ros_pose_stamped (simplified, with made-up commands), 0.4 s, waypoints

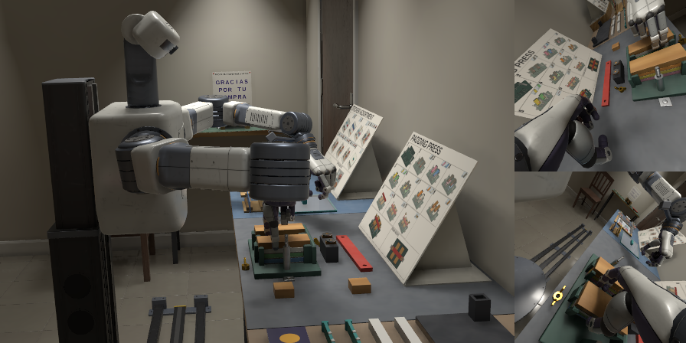R 334 -44 866, 2 1 -100, 0 100 1, 57, tips 14 10 124, 24 82 125, 6 82 125, -10 42 58, -22 41 52. L 476 217 888, -1 -1 -100, -50 86 0, 17, tips 17 -24 106, 17 -70 108, 6 -43 75, -10 -41 66, -21 -39 60. Base. Camera 213 -1449 1328, 6 98 -21, 100 -7 -3
right_pose: {position: {x: 0.3340, y: -0.0444, z: 0.8662}, orientation: {x: 0.002, y: 1.000, z: 0.006, w: 0.009}}
right_gripper: {position: 0.0569}
right_thumb: {thumb_x: 0.0145, thumb_y: 0.0101, thumb_z: 0.1244}
right_index: {index_x: 0.0241, index_y: 0.0820, index_z: 0.1253}
right_middle: {middle_x: 0.0064, middle_y: 0.0821, middle_z: 0.1253}
right_ring: {ring_x: -0.0103, ring_y: 0.0419, ring_z: 0.0576}
right_little: {little_x: -0.0218, little_y: 0.0406, little_z: 0.0523}
left_pose: {position: {x: 0.4758, y: 0.2172, z: 0.8878}, orientation: {x: 0.261, y: -0.965, z: 0.003, w: 0.003}}
left_gripper: {position: 0.0172}
left_thumb: {thumb_x: 0.0170, thumb_y: -0.0243, thumb_z: 0.1064}
left_index: {index_x: 0.0172, index_y: -0.0697, index_z: 0.1076}
left_middle: {middle_x: 0.0061, middle_y: -0.0434, middle_z: 0.0747}
left_ring: {ring_x: -0.0096, ring_y: -0.0405, ring_z: 0.0664}
left_little: {little_x: -0.0213, little_y: -0.0390, little_z: 0.0599}
base: {forward: 0.0000, left: 0.0000, turn_left: 0.000}

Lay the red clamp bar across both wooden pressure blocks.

right_pose: {position: {x: 0.3345, y: -0.0444, z: 0.8773}, orientation: {x: 0.002, y: 1.000, z: 0.006, w: 0.009}}
right_gripper: {position: 0.0593}
right_thumb: {thumb_x: 0.0146, thumb_y: 0.0092, thumb_z: 0.1244}
right_index: {index_x: 0.0241, index_y: 0.0835, index_z: 0.1253}
right_middle: {middle_x: 0.0063, middle_y: 0.0837, middle_z: 0.1253}
right_ring: {ring_x: -0.0103, ring_y: 0.0413, ring_z: 0.0640}
right_little: {little_x: -0.0209, little_y: 0.0383, little_z: 0.0581}
left_gripper: {position: 0.0170}
left_thumb: {thumb_x: 0.0168, thumb_y: -0.0236, thumb_z: 0.1063}
left_index: {index_x: 0.0170, index_y: -0.0696, index_z: 0.1077}
left_middle: {middle_x: 0.0061, middle_y: -0.0435, middle_z: 0.0750}
left_ring: {ring_x: -0.0096, ring_y: -0.0406, ring_z: 0.0667}
left_little: {little_x: -0.0210, little_y: -0.0390, little_z: 0.0602}
base: {forward: 0.0000, left: 0.0001, turn_left: 0.000}
